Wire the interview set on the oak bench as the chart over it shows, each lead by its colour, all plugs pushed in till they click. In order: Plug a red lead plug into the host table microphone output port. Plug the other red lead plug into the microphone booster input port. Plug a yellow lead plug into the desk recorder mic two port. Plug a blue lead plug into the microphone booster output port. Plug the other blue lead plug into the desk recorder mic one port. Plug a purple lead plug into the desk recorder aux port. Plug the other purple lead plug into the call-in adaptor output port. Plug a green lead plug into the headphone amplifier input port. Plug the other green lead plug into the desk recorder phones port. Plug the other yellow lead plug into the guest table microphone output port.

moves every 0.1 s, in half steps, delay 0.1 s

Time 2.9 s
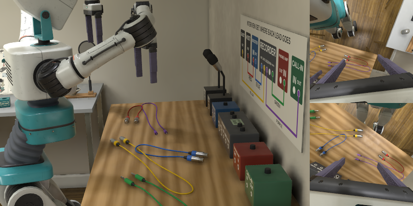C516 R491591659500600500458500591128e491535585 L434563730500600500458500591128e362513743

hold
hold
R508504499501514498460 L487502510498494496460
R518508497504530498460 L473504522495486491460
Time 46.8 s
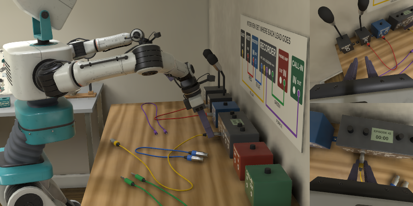C516 R551642632536593500501500400018e496555568 L522611745561576478467500406029e407573760

hold
R506500499
R497500500
R496496499501500498500
R496492499500500503500
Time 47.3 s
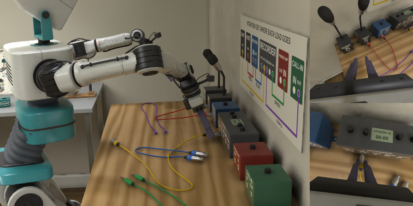C516 R551642632537593500501500400018e496554567 L522611745561576478467499406029e407574760

R497488500
R499490502500500503500
R503494500
R508498499
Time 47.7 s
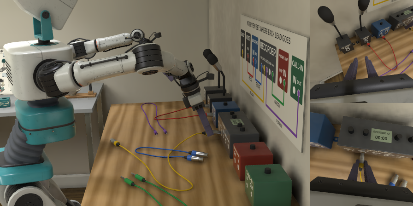C516 R550640632535594501501500400018e496554567 L522611745561576478467499406029e407573760

R511500499
R513500500
hold
hold
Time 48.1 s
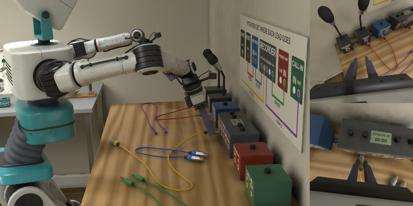C516 R552640632534594501501500400018e496554567 L522611745561576478467500406029e407573760

hold
R516500500
R524500499
R528500500
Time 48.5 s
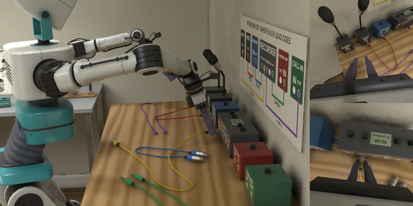C516 R553639632534594501501500400018e496554568 L522611745561576478467500406029e407573760

R531502499
R528502500
hold
R516498500
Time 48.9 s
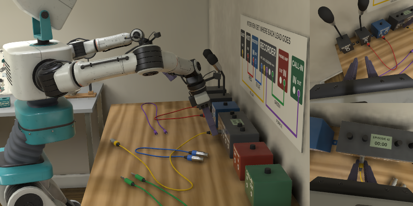C516 R555640632533595500501500400019e497555569 L522611745561576478467500406029e407573760

R508498499
R504498498
R501498498
hold
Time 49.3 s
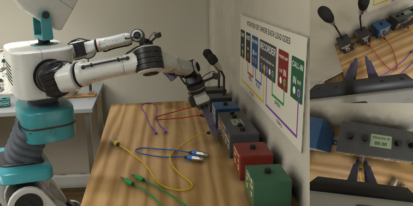C516 R555640632534594501501500400018e496555568 L522611745561576478467499406029e407574760

hold
R501498498500500497511
hold
hold
hold
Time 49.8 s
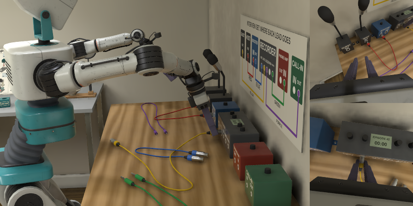C516 R555640632535594501501500400026e496555568 L522611745561576478467499406029e407573760

R496496502
R489474501e496480499
R477450497500502500500
R458440479499510494500
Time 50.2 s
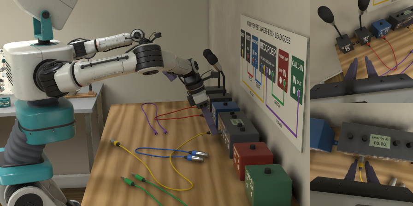C516 R554637632535594501501500400029e496553567 L522611745561576478467499406029e407574760

R440448460499518489500
R426470436498528483500
R415496417495538481500
R410516410493540479500e485512452
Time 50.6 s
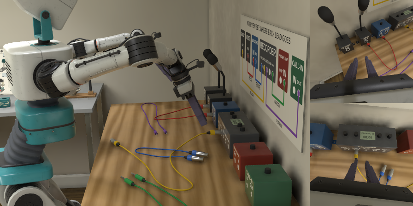C516 R542627623543590495488500401029e491546557 L522611745561576478467499406029e407574760

R417526415493538479500
R432528431494532485500
R452522451493522489500
R474514474495512493500
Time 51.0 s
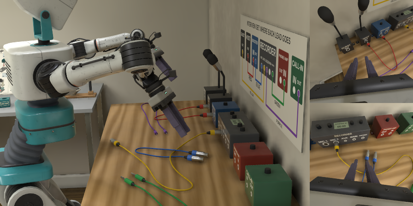C516 R524631606553583480462501407029e489549549 L522611745561576478467499406029e407574760

R490508490
R498502496499502502500
hold
R500500500
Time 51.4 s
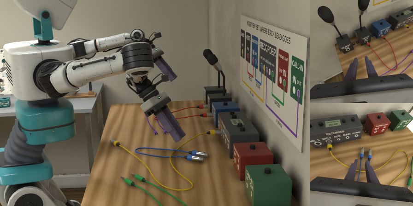C516 R521633602554581475457500410029e489550549 L522611745561576478467499406029e407574760

hold
hold
R523516490e500522487
R546530481500502500500e499536479
R553540476e499540482
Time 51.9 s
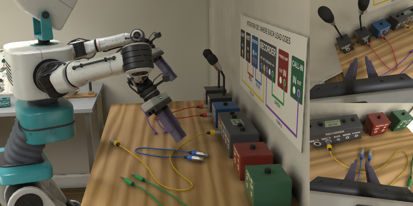C516 R523634601554581475457500410029e489552548 L522611745561576478467499406029e407573760

R547540479e498540480
R537538483e498532486
R527534488
R514520496
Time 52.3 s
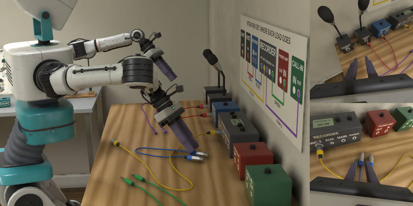C516 R533643597553581474456500410029e489560545 L522611745561576478467500406029e407574760

R504506498
hold
hold
R500500500500500500470
hold
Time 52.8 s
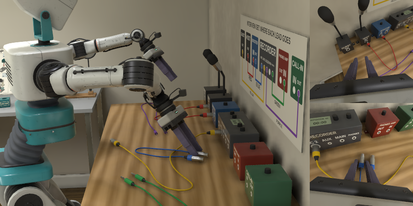C516 R535645596553581474456500410029e489561545 L522611745561576478467499406029e407574760

hold
hold
hold
hold
R499496502
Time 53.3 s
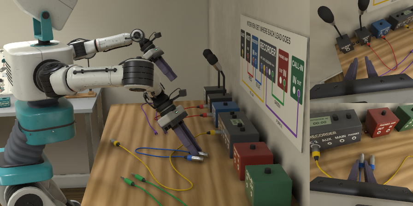C516 R535645596553581474456500410018e489561545 L522611745561576478467499406029e407574760

R499474507
R500450516
R502440532500498500500
R503442554500492500500
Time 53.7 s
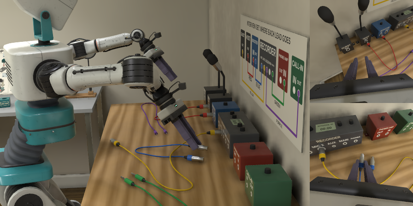C516 R535638598553581475457500410018e489559545 L522611745561576478467500406029e407574760

R506456582500486500500e521470557
R509472607500482500500e528474581
R509484620500480500500e527482591
R507490623500478500500
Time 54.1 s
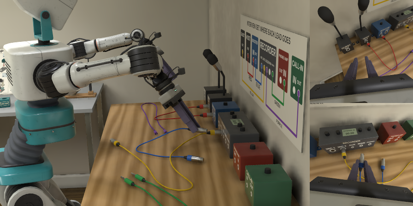C516 R536629618556581480467500406018e493553557 L522611745561576478467500406029e407574760

R508492621501476498500
R506498620501476498500
R508504621501478498500
R508510621501478498500e501508588
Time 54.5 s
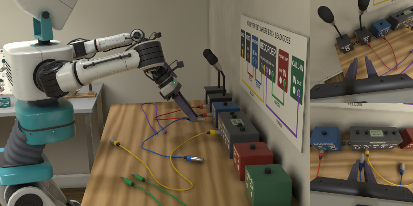C516 R537628645558581489483499401018e497553577 L522611745561577478467500406029e407574760

R509514617503478500500
R511516608501480498500
R521524583501484498500
R530532552501488498500
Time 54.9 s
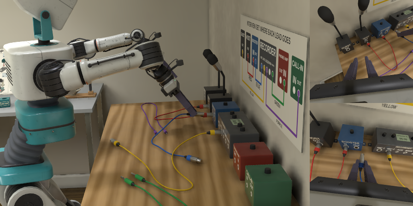C516 R539632670559581498498499400018e496556597 L522611745561576478467500406029e407574760

R537534524
R536532506
R522522497
R510508497
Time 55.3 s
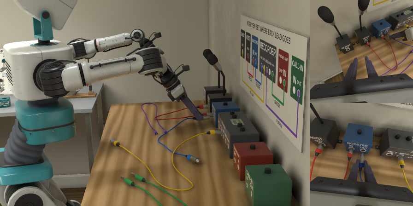C516 R546639675559580501501500400018e496562603 L522611745561576478467500406029e407574760

hold
hold
hold
R514500498
R524500499
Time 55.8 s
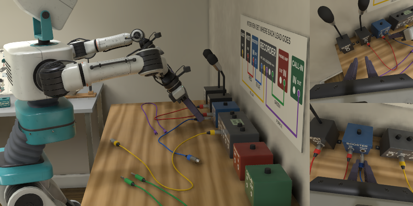C516 R547639674560580501502500400018e496563603 L522611745561576478467499406029e407574760

R521500499
R516498500
R514498501
R518500499
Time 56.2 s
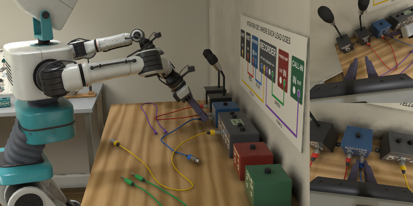C516 R551639675559580501502500400018e496564603 L522611745561576478467500406029e407574760

R522502497
R524502499
R527502498
R532502498
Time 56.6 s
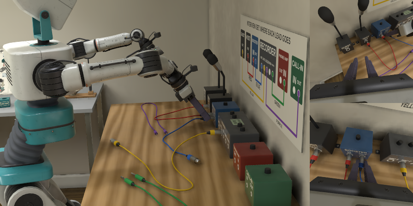C516 R554639675559581501501500400018e495564604 L522611745561576478467500406029e407574760

R527502498
hold
R517500498
R508500499
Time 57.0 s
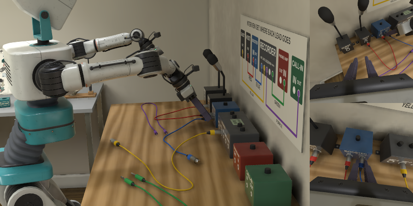C516 R555639675558582500502499400018e495565605 L522611745561576478467500406029e407574760

R504500498
R501500498501500496500
hold
hold
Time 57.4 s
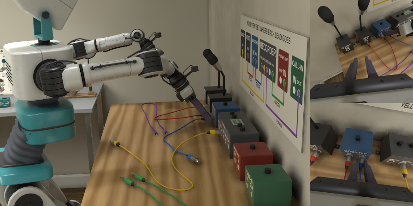C516 R554639675559580501502500400018e496565604 L522611745561576478467499406029e407574760

R503500500500500500511
hold
hold
hold
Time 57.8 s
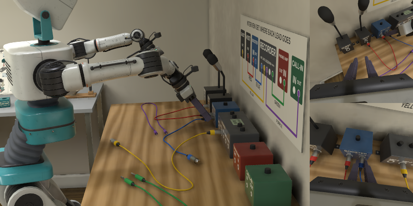C516 R554639675559581501502500400018e496565604 L522611745561576478467500406029e407574760

R501500498
hold
R497496500
R484480500
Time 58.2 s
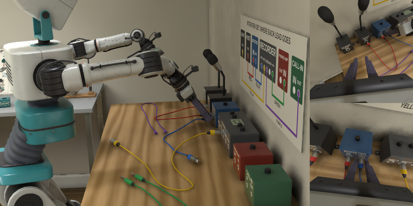C516 R555639674559580501502500400029e496565604 L522611745561576478467499406029e407574760

R468460498
R457446483500506500500e499456482
R452446464500514500500
R455458428500530500500
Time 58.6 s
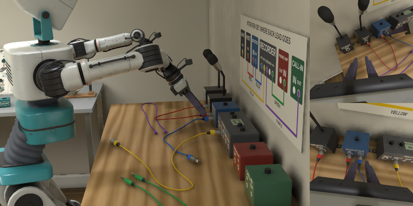C516 R547630672560580500499500400029e496559601 L522611745561576478467499406029e407574760

R459474398499542502500
R462486380499550502500
R462492375499552502500
R460500374499552502500e501488444
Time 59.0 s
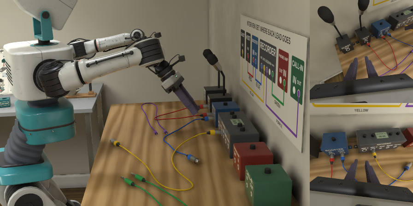C516 R539624650557580482468501405029e496553590 L522611745561576478467499406029e407574760

R460506374499552502500
R461516376499552502500
R459524378499552502500
R460528381498550503500
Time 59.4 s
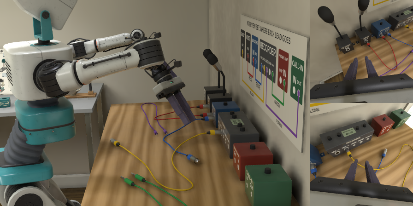C516 R530626623546581463436502424029e497552577 L522611745561576478467499406029e407574760

R462530390499546502500
R469526414499538502500
R477518438499528502500
R488508467499516502500
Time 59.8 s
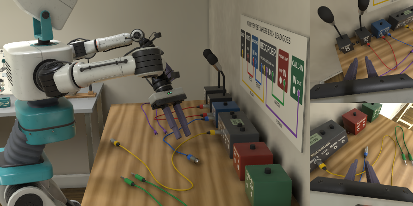C516 R523632602532581451416501447029e496556564 L522611745561576478467499406029e407574760

R496504489
hold
R500500500
hold
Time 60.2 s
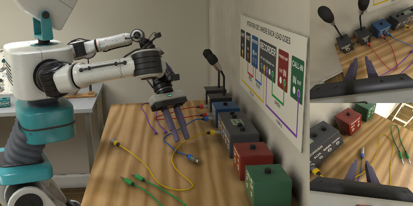C516 R522633599529581449413500450029e495557562 L522611745561576478467499406029e407574760

hold
R513516477e496500486
R525530456
R528538448
R526540454
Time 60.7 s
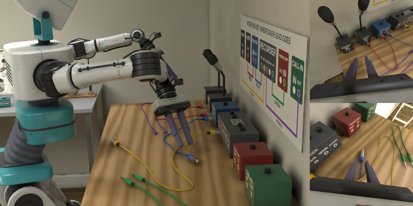C516 R525637593529581449413500451029e494557558 L522611745561576478467499406029e407574760

R520540465
R514534476
R507520488
hold
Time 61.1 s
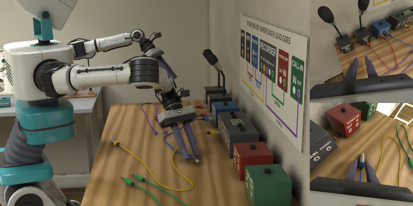C516 R529645586529581449413500451029e493561553 L522611745561576478467499406029e407574760

R500500500
hold
R500500500500500500470
hold
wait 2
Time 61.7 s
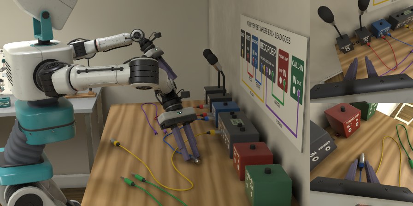C516 R529645586529581449413500450029e493562553 L522611745561576478467499406029e407574760

hold
hold
R502496501
R502472507
R502448517500498500500
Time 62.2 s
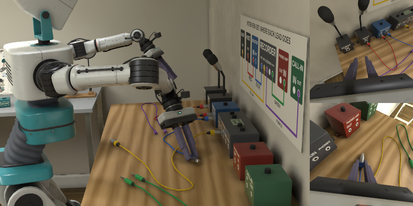C516 R530645586529581449413500450019e493562553 L522611745561576478467499406029e407574760

R506436538500486500500
R513438561498472499500
R518454593498452499500e509470540
R523472618500434500500e510472549
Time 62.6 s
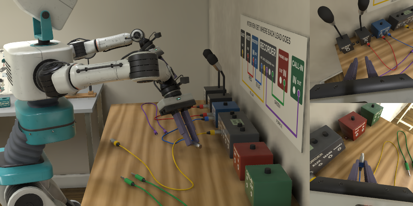C516 R531632594535581453419501441019e493557555 L522611745561576478467500406029e407574760

R526486631500428500500
R523498634500426500500
R523510634502426501500
R523518626503430500500
